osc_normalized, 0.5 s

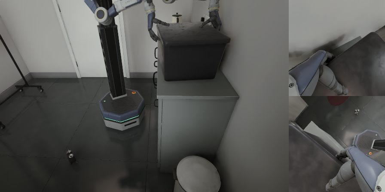R 513 213 1078, 45 66 -60, -6 -65 -76, 86, tips 15 -12 123, 21 89 128, 4 88 127, -12 107 121, -28 104 102. L 630 493 1067, 9 -74 -67, -58 -58 56, 90, tips 15 12 122, 22 -94 127, 5 -92 127, -11 -95 124, -28 -104 102. Camera 1431 -327 1353, -74 32 -59, 42 91 -4

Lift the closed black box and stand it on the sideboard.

[-0.017, -0.040, 0.009, 0.000, 0.000, 0.000, -1.00, 0.000, 0.000, 0.000, 0.000, 0.118, -0.023, 0.002, 0.137, -0.002, 0.000, 0.000, 0.000, 0.000, 0.000, 0.000, 0.012, 0.023, 0.022, 0.000, 0.000, 0.000, -0.85, 0.009, -0.003, 0.003, -0.009, -0.079, -0.015, -0.006, -0.074, 0.005, -0.007, -0.068, -0.013, 0.000, 0.000, 0.000]
